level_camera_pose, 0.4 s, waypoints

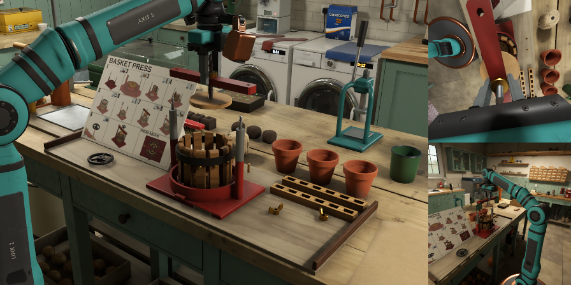R -9 322 1170, 1 100 0, 64 0 77, 34. Camera 660, 0 39 92, 100 0 0
R498581543501600500564500577034

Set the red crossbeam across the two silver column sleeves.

R494595547500600500564500577024
